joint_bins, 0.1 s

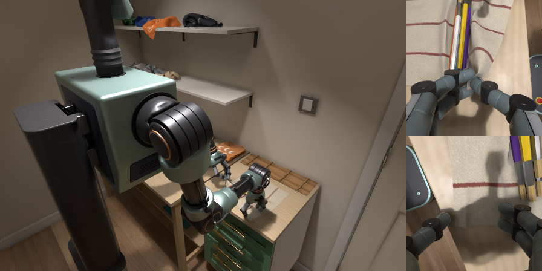R joints 9 -7 78 -2 -83 15, 487 -167 29, 8 9 -99, 97 -24 6, 60, tips 0 -39 146, 12 38 147, -12 38 147. L joints 20 -8 64 24 -79 -3, 539 44 68, 8 -53 -85, -99 1 -10, 0, tips 0 3 143, 12 -7 146, -12 -8 146. Torso joints 844. Base. Camera -160 -553 816, 60 65 -48, 72 -69 -3

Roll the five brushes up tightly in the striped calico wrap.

129 128 124 127 130 128 111 128 125 129 128 130 129 128 130 129 128 128 128 128 128 128 0 128 128 128 128 128 128 128 128 128 128 128 128 128
